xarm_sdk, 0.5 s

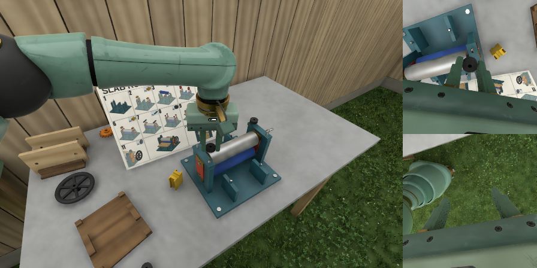R 321 -423 303, 1 1 -100, 39 -92 0, 76. L 483 -65 209, -1 -1 -100, 8 100 -1, 26. Base. Head -6 43. Camera 155 -8 563, 73 -7 -68, -10 -100 0
right.set_servo_cartesian([320.7, -422.9, 303.4, -179.7, -0.5, 23.2])
right.set_gripper_position(585)
left.set_servo_cartesian([483.1, -64.6, 209.1, -179.6, -0.3, 175.4])
left.set_gripper_position(199)
base.move(0.0, 0.0, 0.0)
head.move(-5.6, 43.1)

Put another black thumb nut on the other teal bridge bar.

right.set_servo_cartesian([320.7, -422.7, 303.4, -179.7, -0.5, 23.2])
left.set_servo_cartesian([472.3, -61.0, 189.6, -179.7, -1.1, 175.4])
left.set_gripper_position(152)
